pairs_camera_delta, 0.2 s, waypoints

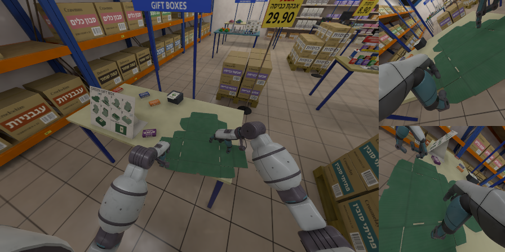R 186 124 789, -4 67 75, -79 -47 38, 68, tips 21 -2 153, 21 118 154, 9 55 92. L -140 188 756, 2 65 76, -20 75 -63, 25, tips 24 -26 133, 25 -90 135, 9 -54 93. Base. Head 8 45. Camera 1498, 0 -71 -71

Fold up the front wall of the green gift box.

R: position x=-15 y=-4 z=+11 rotation rx=-0.9 ry=-6.1 rz=-7.4 grip=+1 thumb thumb_x=+0 thumb_y=+0 thumb_z=-1 index index_x=+0 index_y=+0 index_z=+0 middle middle_x=+0 middle_y=+0 middle_z=+0 | L: position x=+46 y=+17 z=-11 rotation rx=+8.4 ry=+4.4 rz=+0.1 grip=+1 thumb thumb_x=+0 thumb_y=+0 thumb_z=+0 index index_x=+0 index_y=+0 index_z=+0 middle middle_x=+0 middle_y=+1 middle_z=+0 | base forward=+0 left=+0 turn_left=+0.0
